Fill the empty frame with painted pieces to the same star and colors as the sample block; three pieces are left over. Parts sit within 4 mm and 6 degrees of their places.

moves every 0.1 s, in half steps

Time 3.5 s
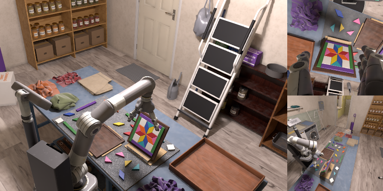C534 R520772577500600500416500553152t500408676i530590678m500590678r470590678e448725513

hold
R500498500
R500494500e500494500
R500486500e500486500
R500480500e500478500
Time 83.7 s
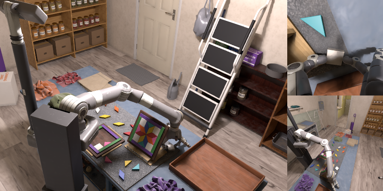C534 R573849603500600500596500527043t500466658i530622660m500532660r470625657e483740611

Rt500501500
Rt500499502i500502498m500498499r500499501
Rt500501501i500499501m500497499r500493506
Ri500496503m500498499
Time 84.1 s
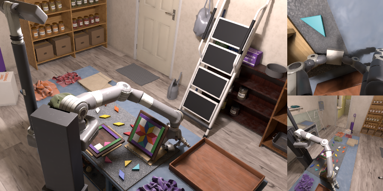C534 R573849603500600500596500527042t500464659i530621661m500530660r470623658e483740611

R499498498t500502498i500495504m500497499r500492506
R499492498r500492506
R500486500i500495504r500492506
R501474502t500504498i500495503m500495499r500492505e492490506
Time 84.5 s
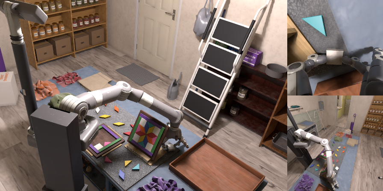C534 R573847603500600500596500527041t500465658i530616665m500529660r470613666e483738611

R501456502t500504499i500497502r500494504
R502454513500498500500i500498501r500495503
R504470536500496500500t500503499i500496502
R500486564498492501500
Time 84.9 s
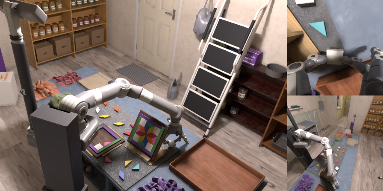C534 R573839605500600500596500528041t500465658i530611667m500529660r470607670e481734613

R491492593498488501500i500495503e486506509
R474492603500484500500e473508517
R454492602500484500500
R437492595502484499500
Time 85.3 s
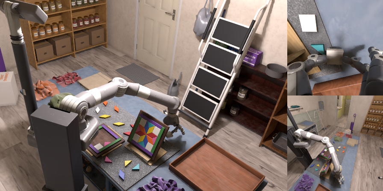C534 R568837628500600499592500539041t500465658i530606671m500529660r470606671e476735617

R423496584502484499500e430492540
R412496571500484500500e422492540
R405496561500484500500e414488537
R401496552500484500500e412484534
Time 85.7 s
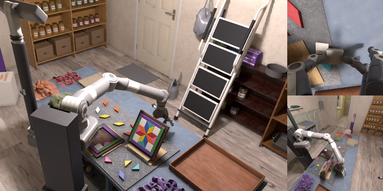C534 R549836645501600500586499550041t500465658i530606671m500529660r470606671e458732626

R396498541498484501500e407484529
R390500531499484503500e405482524
R387500519499484503500e402482518
R387500505498484501500e397478512
